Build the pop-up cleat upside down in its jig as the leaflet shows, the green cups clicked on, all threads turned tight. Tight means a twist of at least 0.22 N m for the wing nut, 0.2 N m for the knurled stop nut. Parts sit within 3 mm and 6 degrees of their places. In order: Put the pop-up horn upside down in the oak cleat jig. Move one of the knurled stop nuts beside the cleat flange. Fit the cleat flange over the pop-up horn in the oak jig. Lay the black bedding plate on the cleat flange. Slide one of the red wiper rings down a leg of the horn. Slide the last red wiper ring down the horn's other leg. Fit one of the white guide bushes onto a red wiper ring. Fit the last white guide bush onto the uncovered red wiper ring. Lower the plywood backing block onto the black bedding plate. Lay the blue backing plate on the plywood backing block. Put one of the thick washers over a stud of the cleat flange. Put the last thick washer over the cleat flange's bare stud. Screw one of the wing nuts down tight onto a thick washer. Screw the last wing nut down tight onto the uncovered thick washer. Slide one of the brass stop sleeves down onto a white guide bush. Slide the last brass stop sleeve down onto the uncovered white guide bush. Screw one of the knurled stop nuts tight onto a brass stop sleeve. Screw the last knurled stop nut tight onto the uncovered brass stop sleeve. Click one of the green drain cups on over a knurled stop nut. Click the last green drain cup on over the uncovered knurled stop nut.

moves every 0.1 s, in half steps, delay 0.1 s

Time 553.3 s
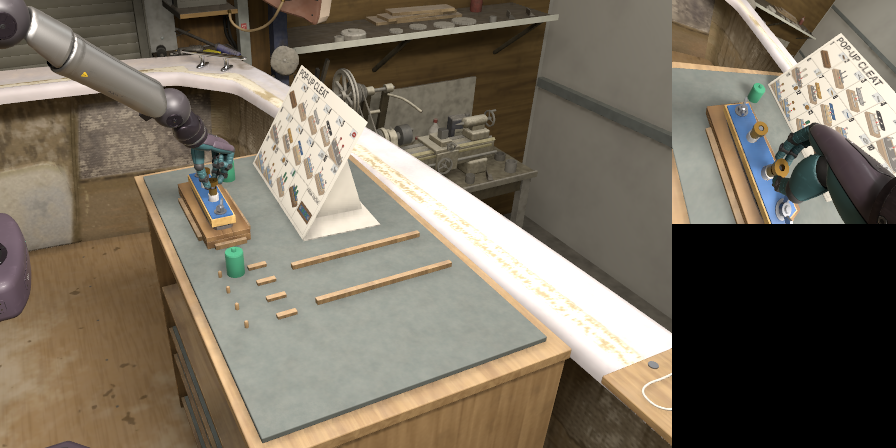C531 R431666572499600498553503585019t513529625i524563625m506563625r490543556l478542551e369558501

R497498500502580499500e409498592
R497500500500578497500e408508598
R497500500500584497500e406518605
R499500498499590498500
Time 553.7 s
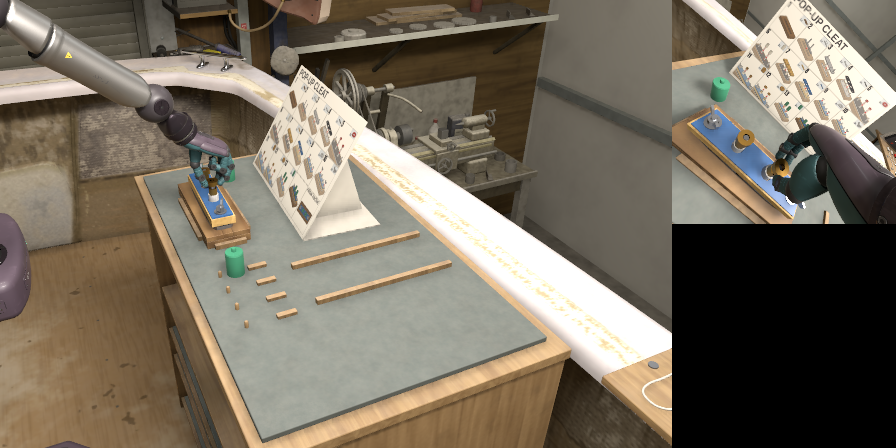C531 R431666572498600499587502549019t513530624i524564625m506563625r490543556l478542551e355557515

R499498498499600498500
R500498500498616497500
R500498500498628497500
R500498500498638497500
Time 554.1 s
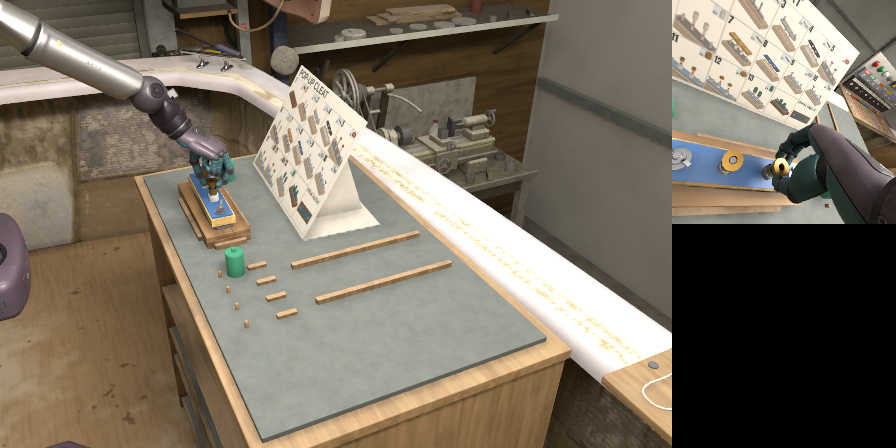C531 R431666572497600500600503497019t514530624i524564625m506563625r490543556l478542551e341563533

R499498498498642497500
R499498498499644498500
R499498498499644498500t504513497
R499500498500642500500
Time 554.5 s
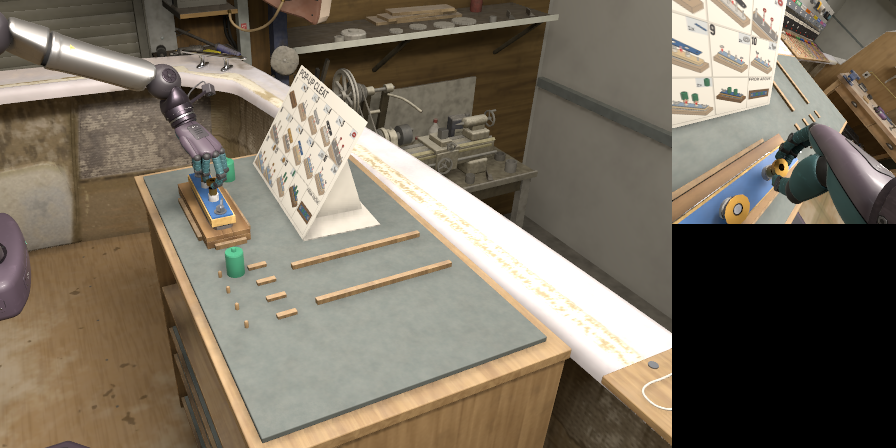C531 R431666572499600501570502429019t514530624i524564625m506563625r490543556l478542551e336577551

R499500498498634501500
R498500497498618501500
R498500497498590501500
R498498497498556501500
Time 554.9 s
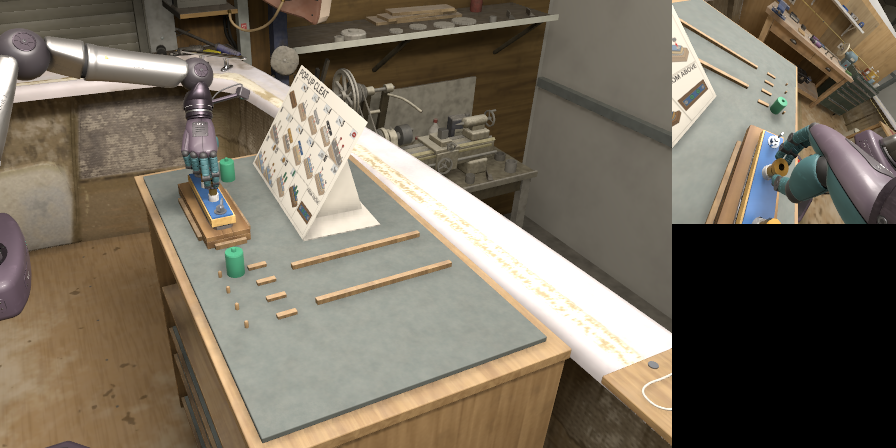C531 R431666572500600502508502400019t514530625i524564625m506563625r490543556l478542551e347591560

hold
hold
hold
hold
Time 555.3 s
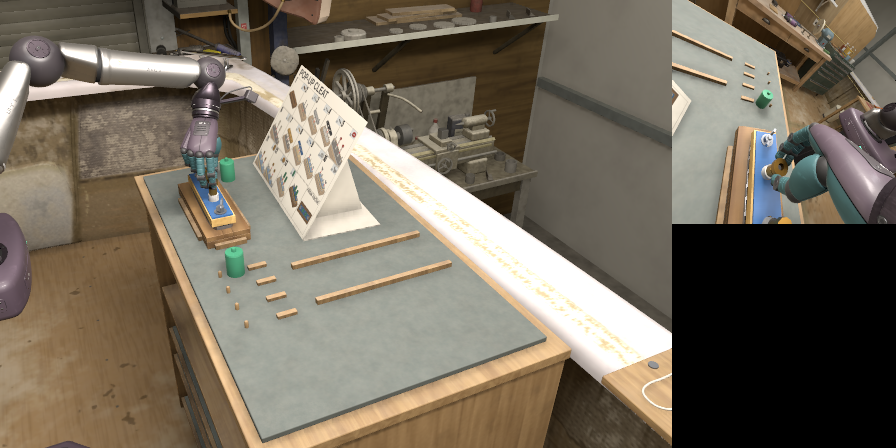C531 R431666572500600501491501400019t515530625i524564625m506563625r490543556l478542551e353595561

R499500496500498500500t502511497m500497499
R499500496500492500500t501505499i499498499m500499499
R499500496500482500500t500499500i500501500m500501500
R499498498503470500500t500497500i500503500m500503500
R500498497503446500500t500496500i500505500m500505500
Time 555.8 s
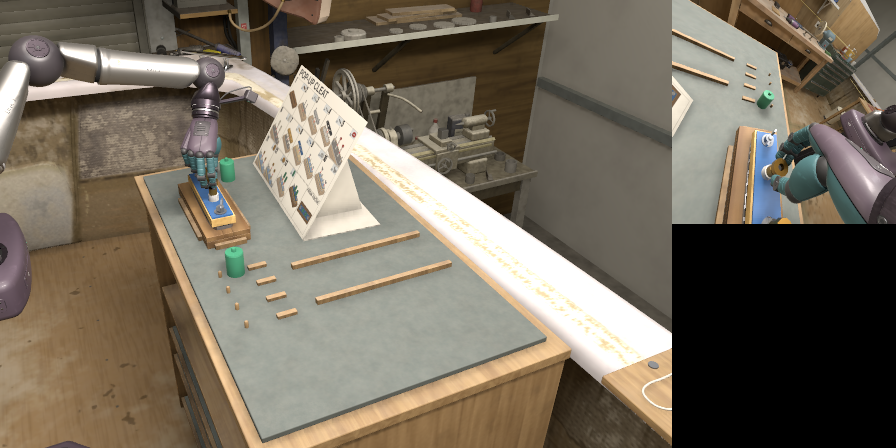C531 R431666572500600501492501400020t515529625i523564625m506563625r490543556l478542551e352594561

R500498497506422501500t500495499i500505500m500506500r500498504l501498502
R499498496508396501500t500497499i500503500m500504500r500499503l500499503
R499498496510376503500t500499500r500498507l500498506
R499498496509362506500r500500504l500499504
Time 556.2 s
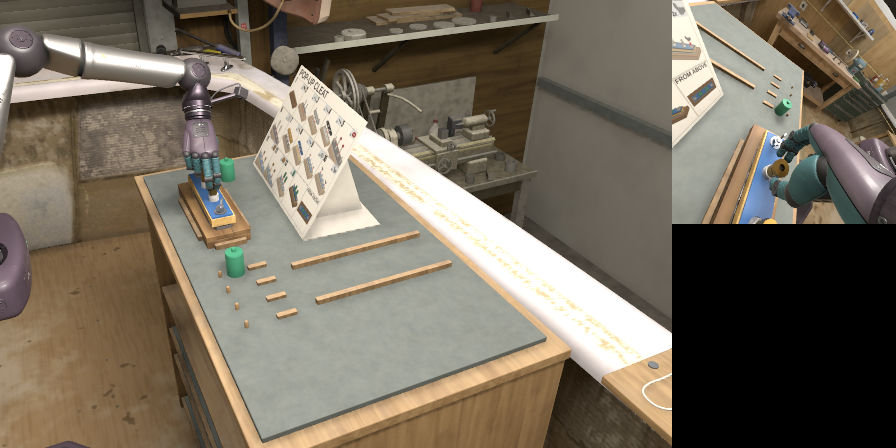C531 R431666572498600503529504404031t515523624i524570625m506570625r490542558l479541553e345588559

R499498498508356507500r500500504
R500500500506354508500r500500502l500500502
R500500500505354506500r500500502
R500500500503358508500
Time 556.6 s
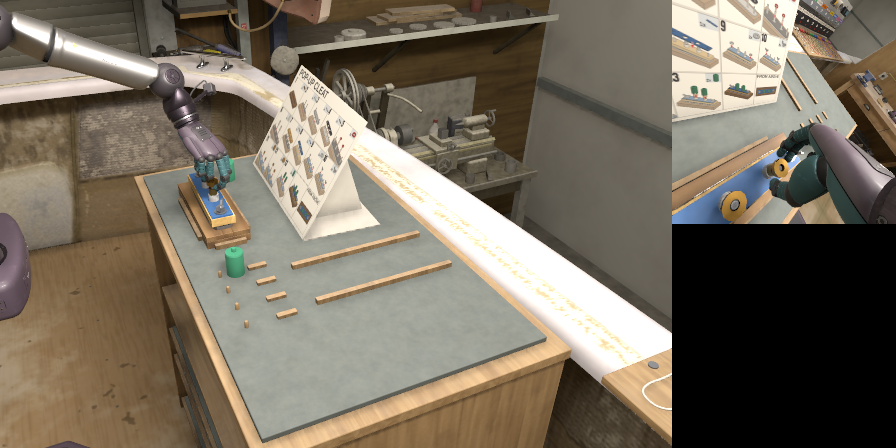C531 R431666572492600505581509442031t515524625i524570625m506570625r490541563l478539557e339572546

R498498501502362506500r500499501l501500501
R500496503500368507500
R500494503499372506500r500499501
R501492502501374504500l500500501
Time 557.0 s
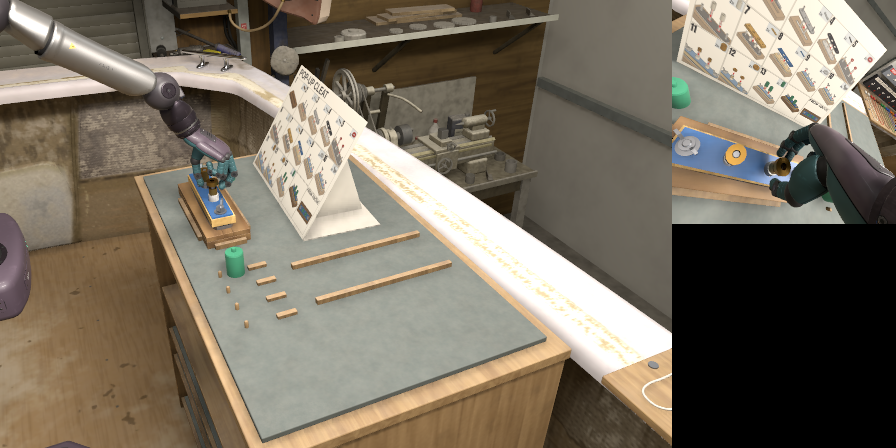C531 R431667572485599495596516523031t515524625i524570625m506570625r490541565l479539559e351561527

R501490502501372502500
R500490503503370500500
R498492501503364500500
R497494500504360502500
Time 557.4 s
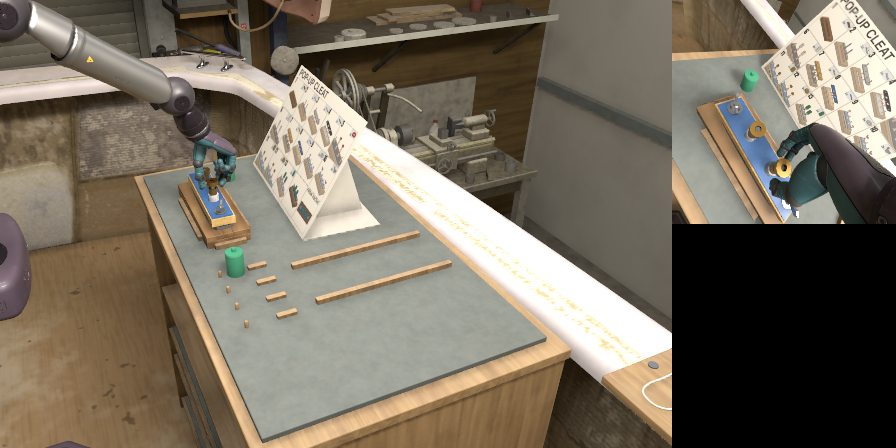C531 R431667572490598484559519578031t515524625i524570625m506570625r490540566l479539560e366560511

R496494498504356502500e602548452
R496494498504354502500
R495494496504354502500
R496496495502354503500
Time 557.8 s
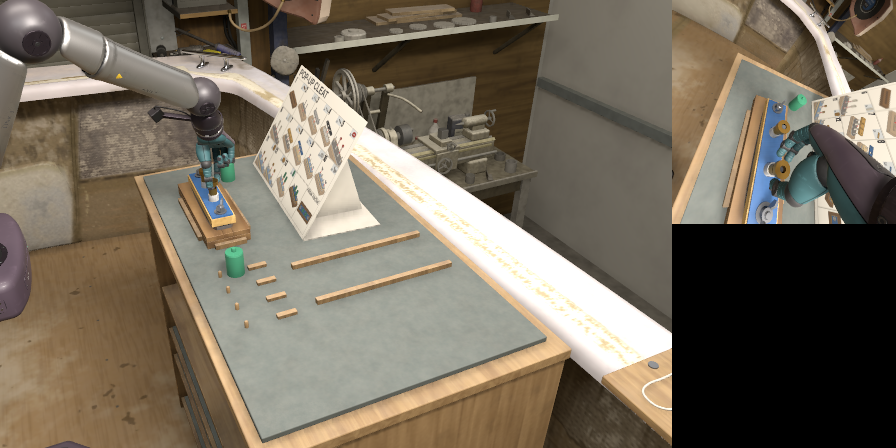C531 R431666573503598482488519598031t515524625i524570625m506570625r490540566l479539560e381565502

R498498494502354503500
R500498493500360503500
R498498494501380502500
R498498494498406501500
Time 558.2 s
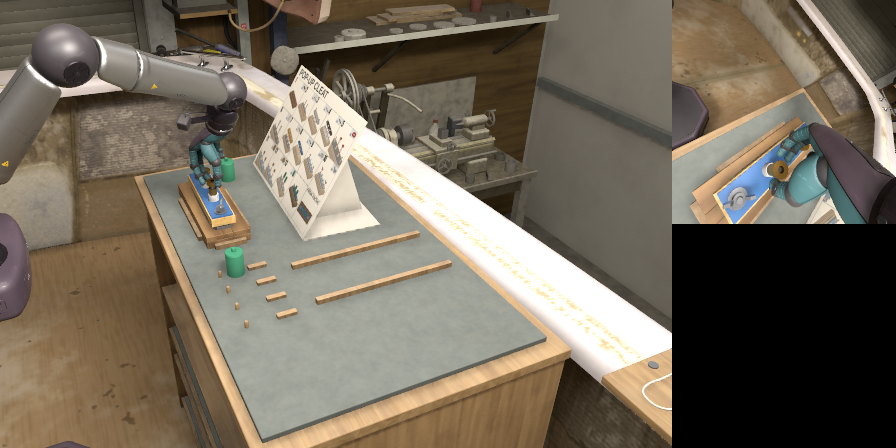C531 R431666573514598490422518560031t515523625i524570625m506570625r490540566l479539560e394576503

R496498495500442500500
hold
hold
hold
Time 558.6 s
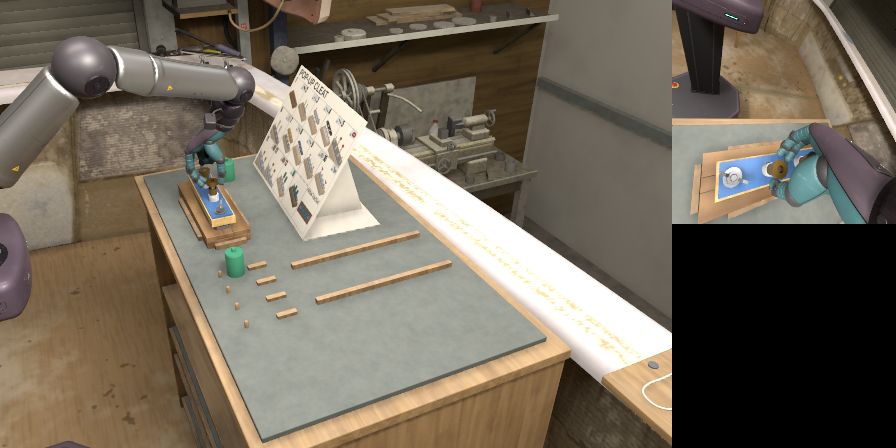C531 R431666572517598496405517525031t515523625i524570625m506570625r490540566l479539560e397580506

hold
R500500497t500503500i500498500m500498500
R500500497500502500500t500506500i500495500m500495500
R500500497500506500500i500495500
R499500498500512500500t500500499i500495500m500495500
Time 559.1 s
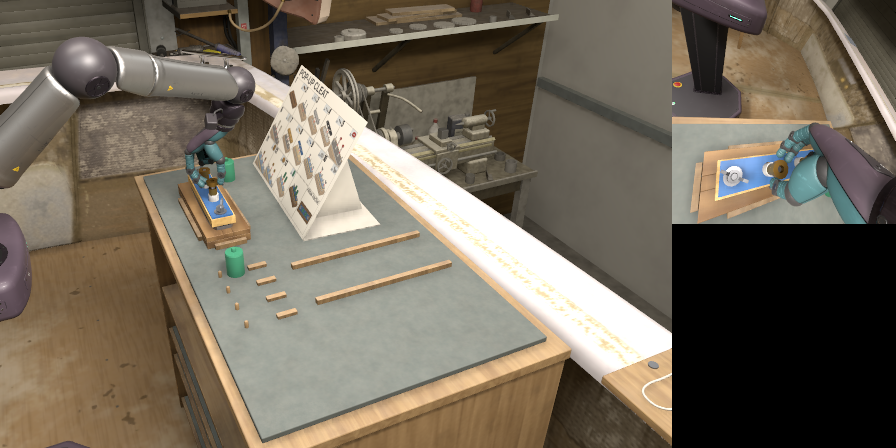C531 R431666572517598496404518523029t515525625i524569625m506569625r490540566l479539560e398581507

R499500498500532500500t500499499i500495500m500495500
R499498498500554500500i500495500m500495500
R500498500500590500500i500499500m501500500
R503498500500618500500t500506499i500499499m500499499l500500499
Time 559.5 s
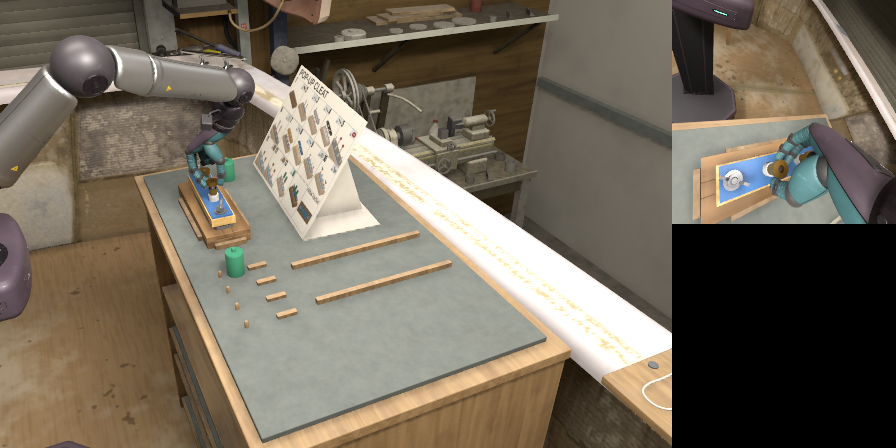C531 R431666572516598494408517536023t515525624i524562626m506563626r490540566l479539560e397579505

R503500500500638500500t501510498i499497498m500496498r500500497l500500497
R504498499502648499500t501512497i499495498m499494497l501500497
R504498499502650499500t501510498r500500497
R503498498502652499500i499495499r500500497l501501498
